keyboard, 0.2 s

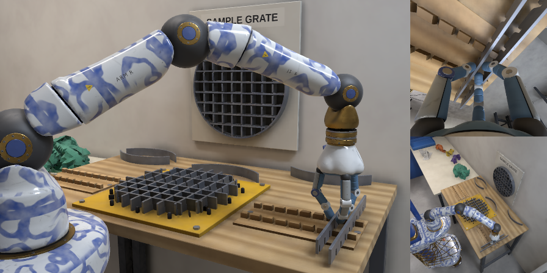R 271 314 798, 0 100 -1, 85 0 -52, 14, tips 0 -14 147, 13 7 147, -13 8 147. Base. Camera 354, 0 18 98, 100 2 0

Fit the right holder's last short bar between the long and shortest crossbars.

> f6 x14 thumb 0 5 0 index -4 -2 0 middle 4 -2 0
